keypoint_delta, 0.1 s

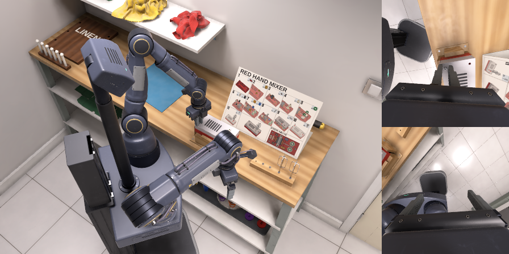R 89 1138 652, 0 100 0, 29 0 -96, 110. L 6 1350 1091, 0 100 0, 78 0 62, 14. Base. Camera 1484, -2 79 62, 100 2 0

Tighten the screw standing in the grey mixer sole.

R500500500 L499501500488499493514499505 B500500500
